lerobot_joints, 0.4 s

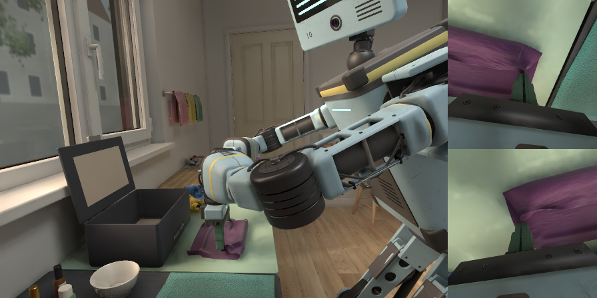R joints 92 23 -81 88 68 -88 65, 516 -91 28, 0 0 -100, 2 100 0, 1. L joints 93 26 -82 91 70 -88 62, 509 110 30, -1 0 -100, 3 100 0, 2. Torso joints 410. Base. Camera 390 794 389, 14 -98 -14, -99 -13 -5
{"right_j1.pos": 92.4, "right_j2.pos": 22.8, "right_j3.pos": -81.3, "right_j4.pos": 88.1, "right_j5.pos": 67.9, "right_j6.pos": -88.3, "right_j7.pos": 65.1, "right_grip.pos": 1, "left_j1.pos": 93.1, "left_j2.pos": 26.3, "left_j3.pos": -82.3, "left_j4.pos": 91.1, "left_j5.pos": 69.7, "left_j6.pos": -87.8, "left_j7.pos": 61.9, "left_grip.pos": 2, "t1.pos": 409.5, "forward.pos": 0.0, "left.pos": 0.0, "turn_left.pos": 0.0}

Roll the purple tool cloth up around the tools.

{"right_j1.pos": 92.4, "right_j2.pos": 22.8, "right_j3.pos": -81.2, "right_j4.pos": 87.6, "right_j5.pos": 68.3, "right_j6.pos": -88.5, "right_j7.pos": 64.7, "right_grip.pos": 17, "left_j1.pos": 93.1, "left_j2.pos": 26.2, "left_j3.pos": -82.4, "left_j4.pos": 91.0, "left_j5.pos": 69.6, "left_j6.pos": -87.7, "left_j7.pos": 61.8, "left_grip.pos": 16, "t1.pos": 409.5, "forward.pos": 0.0, "left.pos": 0.0, "turn_left.pos": 0.0}
